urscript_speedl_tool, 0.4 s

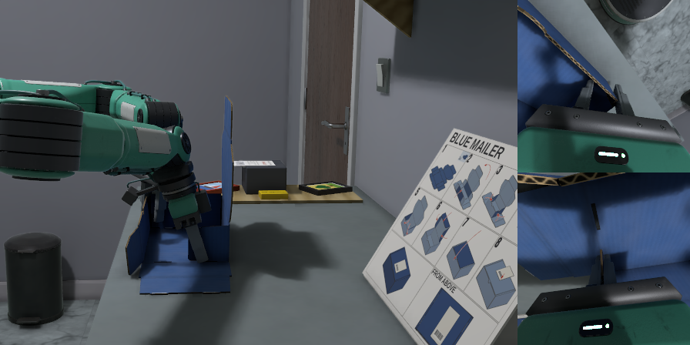R -99 378 1175, 31 95 3, -11 0 99, 2. L -223 355 1390, -9 99 9, -70 -13 70, 37. Base. Camera 1255, 0 19 98, 100 -2 0

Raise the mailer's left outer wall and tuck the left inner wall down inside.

speedl(in_tool([0.000, 0.000, 0.000, 0.00, 0.00, 0.00]), a=5) # right
rq_move(254) # right
speedl(in_tool([-0.009, 0.001, 0.002, 0.01, -0.17, 0.33]), a=5) # left
rq_move(175) # left
set_base([0.000, 0.000, 0.000])
